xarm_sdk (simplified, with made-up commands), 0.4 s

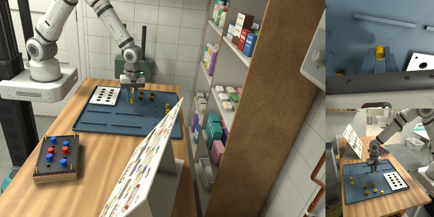R 541 -177 61, 0 0 -100, -97 -25 0, 18. Base. Camera 643 -1196 614, 4 86 -50, 99 1 10
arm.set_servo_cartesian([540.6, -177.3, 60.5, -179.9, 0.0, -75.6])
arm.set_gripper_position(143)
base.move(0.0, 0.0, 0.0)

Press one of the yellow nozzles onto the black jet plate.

arm.set_servo_cartesian([488.7, -264.7, 84.8, -180.1, 0.0, -75.7])
arm.set_gripper_position(74)
